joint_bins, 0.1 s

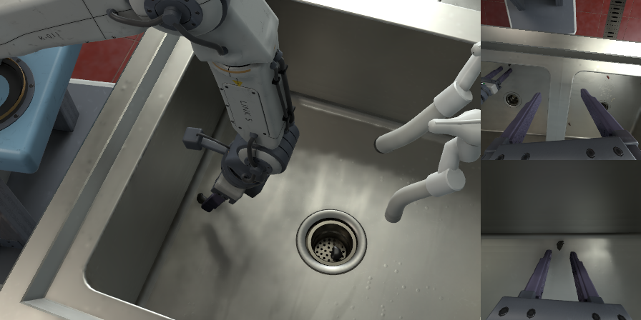R joints 0 58 115 12 30 5, 556 -160 584, -38 11 -92, 28 96 -1, 37. L joints -12 9 124 0 46 12, 597 119 847, 0 0 -100, 0 100 0, 80. Torso joints 546. Camera 723 -608 1531, -13 47 -87, 98 17 -5

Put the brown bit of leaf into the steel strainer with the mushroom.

129 128 129 131 127 124 118 128 128 128 128 128 128 255 128
